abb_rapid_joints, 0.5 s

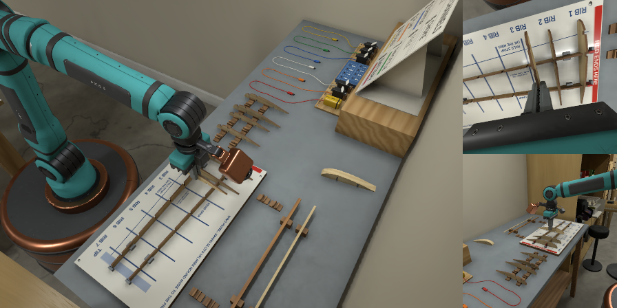R joints 11 5 100 0 75 8, 693 -116 85, 0 1 -100, 32 95 1, 3. Camera 953 -602 823, -19 60 -77, 97 26 -4
MoveAbsJ [10.6,5.1,99.7,0.5,75.0,8.2], vmax, fine, tool0;
g_MoveTo 2.9;

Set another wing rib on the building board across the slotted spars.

MoveAbsJ [12.2,5.5,101.8,0.0,72.7,6.6], vmax, fine, tool0;
g_MoveTo 0.0;
